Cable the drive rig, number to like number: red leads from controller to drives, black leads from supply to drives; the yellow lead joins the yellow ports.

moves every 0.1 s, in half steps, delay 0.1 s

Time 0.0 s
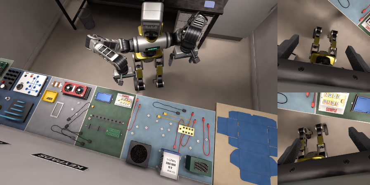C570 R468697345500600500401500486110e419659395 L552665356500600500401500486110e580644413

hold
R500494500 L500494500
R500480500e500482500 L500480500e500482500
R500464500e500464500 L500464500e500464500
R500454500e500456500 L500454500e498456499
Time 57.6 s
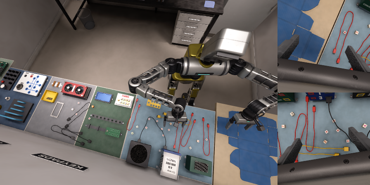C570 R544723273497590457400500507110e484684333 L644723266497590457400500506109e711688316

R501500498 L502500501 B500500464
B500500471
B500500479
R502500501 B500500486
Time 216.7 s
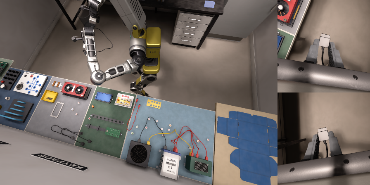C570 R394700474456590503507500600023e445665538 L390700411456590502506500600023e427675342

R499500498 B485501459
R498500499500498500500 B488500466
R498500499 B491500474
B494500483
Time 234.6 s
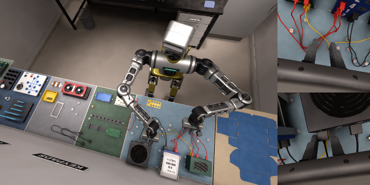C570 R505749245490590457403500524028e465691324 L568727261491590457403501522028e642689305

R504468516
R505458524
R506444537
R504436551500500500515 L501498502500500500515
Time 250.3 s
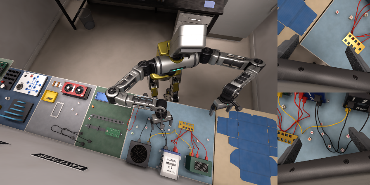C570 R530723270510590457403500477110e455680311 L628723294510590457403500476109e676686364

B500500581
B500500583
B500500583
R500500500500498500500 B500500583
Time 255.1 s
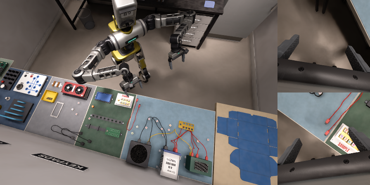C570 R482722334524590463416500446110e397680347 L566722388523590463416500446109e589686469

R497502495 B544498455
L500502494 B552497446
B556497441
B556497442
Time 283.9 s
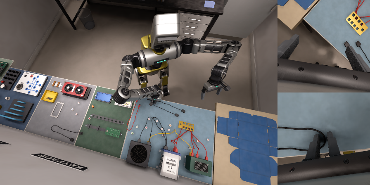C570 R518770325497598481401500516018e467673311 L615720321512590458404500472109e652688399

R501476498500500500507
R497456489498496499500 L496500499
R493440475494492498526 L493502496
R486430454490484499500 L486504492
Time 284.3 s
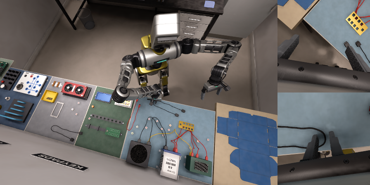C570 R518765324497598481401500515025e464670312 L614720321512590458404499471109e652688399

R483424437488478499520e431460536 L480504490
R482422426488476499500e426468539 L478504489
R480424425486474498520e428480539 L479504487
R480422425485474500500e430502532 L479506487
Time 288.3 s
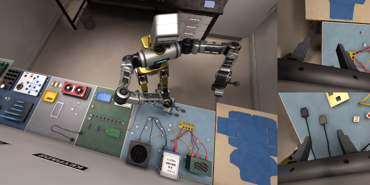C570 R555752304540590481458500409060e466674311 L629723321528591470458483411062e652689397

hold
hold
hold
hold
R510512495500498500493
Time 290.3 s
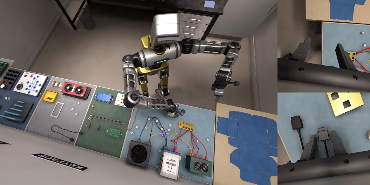C570 R565770299540590482458500409034e479686308 L629723321528591470458483411059e652689397

hold
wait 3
R500496500
R496486499502502501500
R487466496500506500500
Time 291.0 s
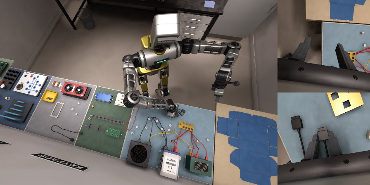C570 R564770299540590482458500409023e479686308 L629723321528591470458483411059e652689397

R475452493500512500500 L498500499
R463448485500520500500e467460507 L494502498
R454456478501528502500 L488506499501502498500
R453472469501532502500 L484508497
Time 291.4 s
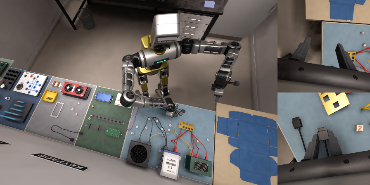C570 R559760297538590478450500413023e473680309 L629723321528591470458483411059e652689396

R454484464500532500500 L480510496502500499500
R455490462500532500500 L478510496
R455492462500534500500 L478512496
R452492463500534500500e479488506 L478512496501500498500
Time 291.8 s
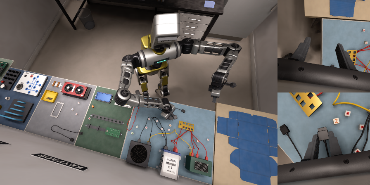C570 R549756290531590470430500428023e466677310 L624725320529591471457485411059e651689393

R449492466500534500500 L476512495502500499500e493490481
R443494473500534500500 L472514496502500499500e490492476
R437496480499534502500 L470514495502498499500
R434498483499534502500 L468516495
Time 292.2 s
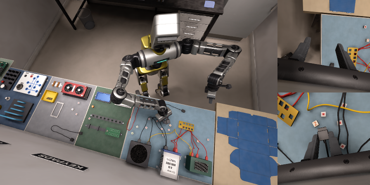C570 R538754282523590463414501449023e460675311 L619728319530591472457486411059e649688389

R434498485500534500500 L469516493502500499500
R434498485500532500500 L466516494
R437498486500530500500 L460518493501500498500
R453500490500522500500 L450526492503498497500
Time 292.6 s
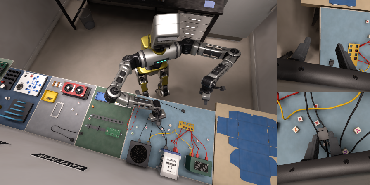C570 R523754279513590458404500472023e451675314 L612731318531591473458488410059e647689382

R469500493499514502500 L437532488506498495500
R485500496499508502500e489508501 L425538484506498495500
Re492514498 L417542484506498495500
L413542485506500495500e435506425
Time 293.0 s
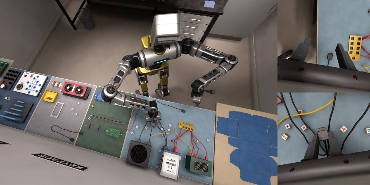C570 R515753277507590457401500484023e447676315 L598738315535591477458493409059e639690369

L413542485504500495500e428490431
L417542486503498497500e428494439
L423538486505498497500e426512445
L441528489505500497500e443514460
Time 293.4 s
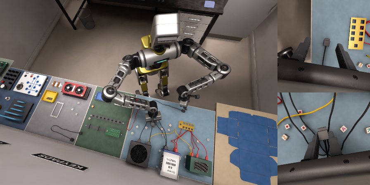C570 R515754277506590457401500485023e446677315 L580747312539590480459497409059e623690353

L464518494
L484510497
hold
hold
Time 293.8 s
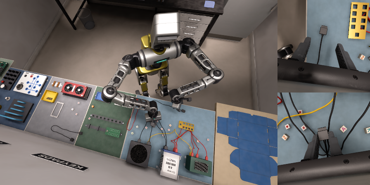C570 R515753277507590457401500485023e447676315 L571752311540590482460500409059e615693348

L500498500500500500500
L500500500500500500494
L509512496
L519526493500500500482
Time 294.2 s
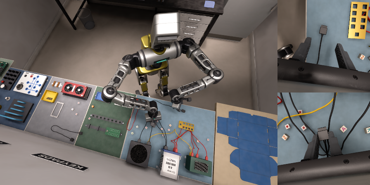C570 R515753277507590457401500484023e447676315 L571752311540590482459500409053e615693348

L531540488
L535550487500502500495
L528552489
L519548493
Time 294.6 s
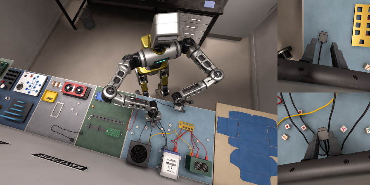C570 R516753277507590457401500484023e447676315 L577761308540590482459500409034e618697349

L507536496
L502526501
L500516500
L500510500
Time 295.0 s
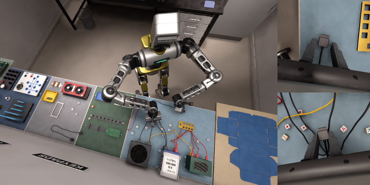C570 R515753277507590457401500485023e447676315 L579769308540590482459500409034e619701350

hold
L500502500
hold
hold
L500500500500500500466
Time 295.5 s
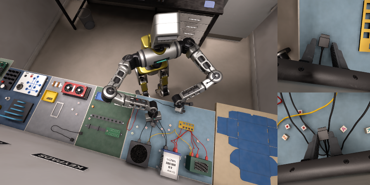C570 R515753277507590457401500485023e447676315 L579770308540590482459500409034e619702350

hold
hold
hold
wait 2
R500498500 L500492500e499486498
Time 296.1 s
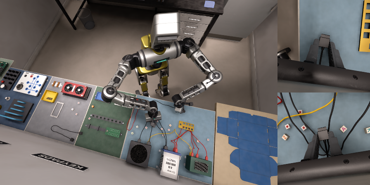C570 R515753277507590457401500484023e447676315 L579770308540590482459500409023e619702350

R499494502 L498482501e499484498
R497480503 L494460505499502502500e504478501
R496464505501500498500 L490440505499504504500
R497444510501498498500 L485422508498506508500
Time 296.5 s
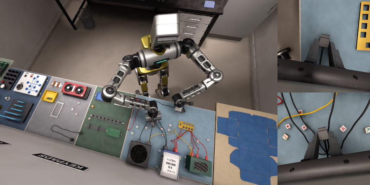C570 R515752278507590457401500485023e446676315 L578765308539590481458500409023e619699350

R496428513 L482410511499508510500
R494422515501498498500e479466523 L480406513499510510500
R494424515e481466523 L478406512497510510500
R491426518501498498500e478472525 L472408517497510510500
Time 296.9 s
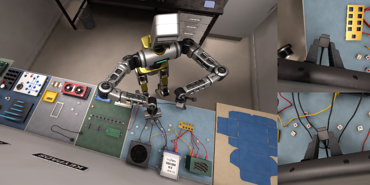C570 R514737280509590457401502483023e441670319 L574747310532592478453495412023e622690353

R489430524 L465412521497512512500
R487434532501498498500 L455416526494516515500
R484438535501498498500 L449418531494516515500e496462507
R483440537501496498500 L447420532494516515500e492460506
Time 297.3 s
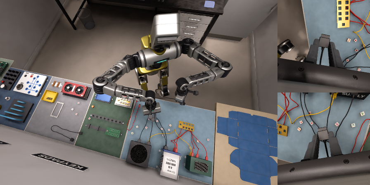C570 R512721286511590458402503482023e436665325 L567727315521594472445487417023e623682355

R485444535 L449422531494518515500e492464506
R493450529502498499500 L466432523495520511500e497470510
R504460522502496499500 L490446514497522503500e507468519
R516472511500496500500 L521464498497524495500e520470531
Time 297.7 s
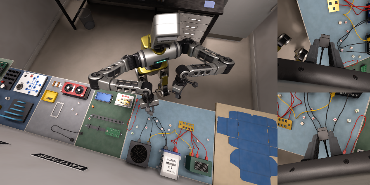C570 R509709293513590458402505480023e431662330 L557710321507594466436478426023e621674356

R528480504499496502500 L546478484498526487500e530486532
R535486500499496504500 L560486480499530483500
R534488497499494504500 L564488479497530482500
R534488497498494501500 L563488479497530480500
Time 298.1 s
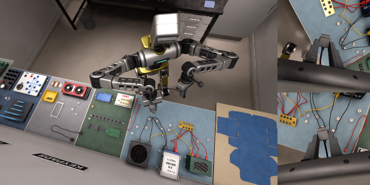C570 R514704295513590459403503476023e436658329 L565704319507593463421482441023e627670363

R534488499498494501500 L561488478499528481500
R532488499499496502500 L560488480499528481500
R530490498499496502500 L556488481499526483500
R523492499499496502500 L541490487500520485500
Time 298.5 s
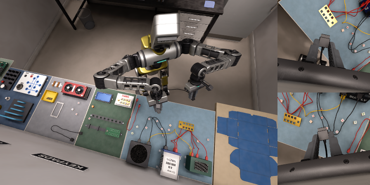C570 R521701294513590458404501472023e443655327 L578701314511591460408493461023e634673368

R515496500 L526494491501512490500
R506498500 L512498495499506496500
L504500499
hold
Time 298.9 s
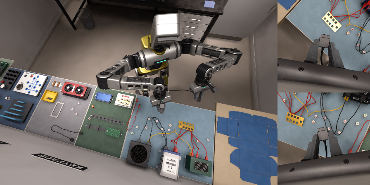C570 R525700294513590458404500471023e446654326 L585700312513590458404500471023e636674371

hold
R500500500 B500500499
B500500491
B500500475
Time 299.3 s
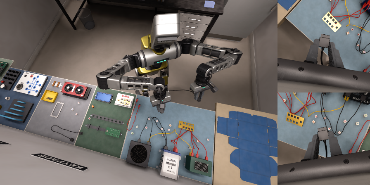C570 R525700294513590458404500471023e446654326 L585700312513590458404500471023e636674371

R498500499 L496500499 B500500458
R496500499 B500500445
B500500437
R498500501 B500500435
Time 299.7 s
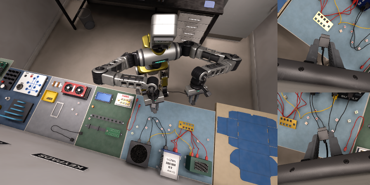C570 R512700295508590457402500482023e437654336 L573700306508590457402500482023e631674358

L500498500 B500500438
B500500446
R502500501 L500500500 B500500458
B500500474
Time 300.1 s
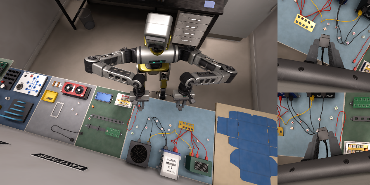C570 R490700299500590456400501501023e425654353 L552700298500590456400500501023e619673338

R502500499 L502500501
R504500499e506492502 L504500501
hold
hold
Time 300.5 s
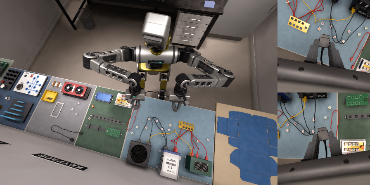C570 R485700300498590456400501505023e423654358 L548700297498590456400500505023e616674334

hold
R498500499
hold
hold
R499512489500502500500 L498510487500502500500
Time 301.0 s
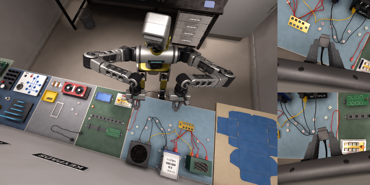C570 R486700300498590456400500505023e423653358 L548700297498590456400500505023e616674334

R499526477 L494522471
R495546459500504500500 L490538447500506500500
R494562444500508500500 L487552430500508500500
R494572436500510500500 L486560421500508500500
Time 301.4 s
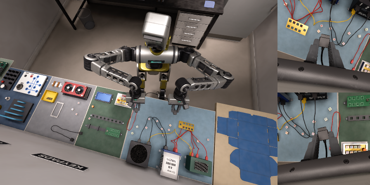C570 R485705295497590456400500507023e424656355 L546704291497590456400500508023e615676332

R494574434498508499500e521526463 L485562416500508500500
R494574436498508499500 L485562414498510499500
R492572435500508500500 L483562416498510501500
R492574433500510500500 L483562416498510501500e464528479
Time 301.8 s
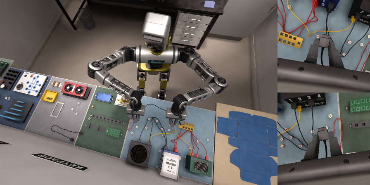C570 R484722281494590457401501514023e428662346 L543718273494590457401500514023e609684328

R494574434498510501500 L485562416498508499500
R494572436498508501500 L484560418498508499500
R493566438500506500500 L485558423500508500500
R492554448500506500500e530534475 L488546434500506500500
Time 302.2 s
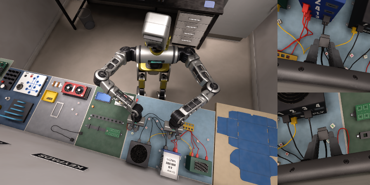C570 R482738267491590457402500521023e435672337 L539732255491590457402500521023e600691323

R493540460498504499500 L489534451498504501500
R496526470 L491524466
R496518478 L495516476
R496510484 L495512482500500500500
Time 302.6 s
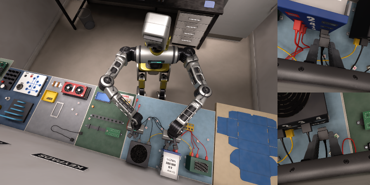C570 R480748257489590457403500524023e440679333 L537740243490590457403500524023e591696320

R496506491 L497508489
R499502496
R501500498
hold
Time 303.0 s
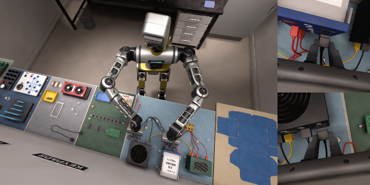C570 R480750255490590457403500524023e441681332 L536742240490590457403500524023e588697320

hold
R501500498
R501500496 L499498498
R500500494 L500498494
R498500493 L498500493
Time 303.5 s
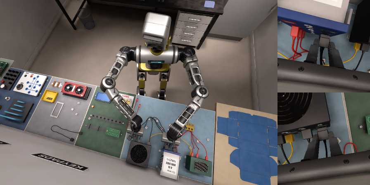C570 R480749254490590457403500524023e442681332 L536742240490590457403500524023e588697320

R498500491 L497500489
R496500484498502501500 L496500484498500501500
R494500479 L495500480493500502500
R493502473493500502500 L493500473
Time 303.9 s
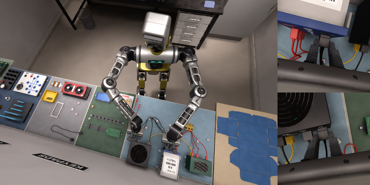C570 R480749253489590458403500525023e443682331 L536742239489590458403500524023e585697320

R491502468491500502500 L493500469491500502500
R490502464489500501500 L491500466
R490502462 L493500469491502504500
L494500471491500504500
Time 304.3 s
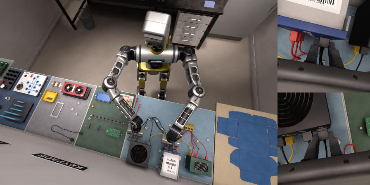C570 R480749253488590457403499524023e444683331 L536742238490590457403500524023e582697319

hold
hold
R491500466496500499500
R491500466501500498500
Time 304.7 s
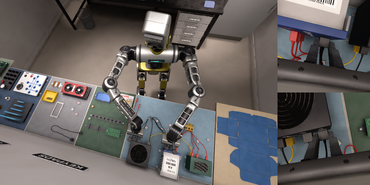C570 R480749252488590457403499525023e444683330 L536742238490590457403500524023e582697319

R491502466489498501500
R491504466476498503500e493488504
R491502468483500501500
R493500469496500499500
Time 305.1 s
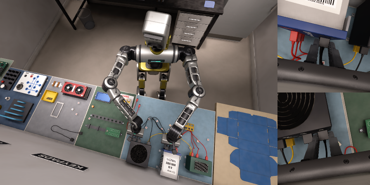C570 R479749251488588455403499524023e444682330 L536742238490590457403500524023e582697319

hold
hold
R491500466498500499500
R492500464501500498500
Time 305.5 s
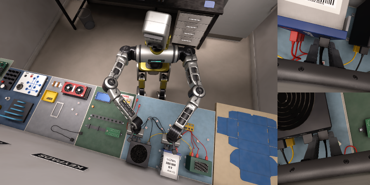C570 R479749251488590458403499525023e445682330 L536742238490590457403500524023e582697319

R490502464487500500500
R490504464474500503500
R490502464483500501500
R490502464494500498500
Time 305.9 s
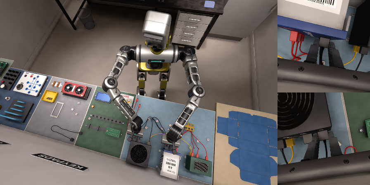C570 R479749251487588455403499524023e444682330 L536742238490590457403500524023e582697319

R490500464496500499500
hold
hold
R491502466 L493500469
R493502469490500499500 L491502466489500503500
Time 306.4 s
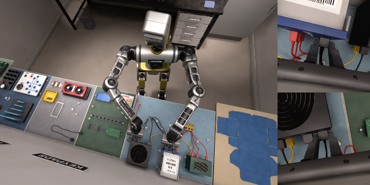C570 R479749251488590457403499524023e445683330 L536742238489590457403500524023e582697319

L492502464
hold
hold
R494502477494500500500 L493500473491500504500
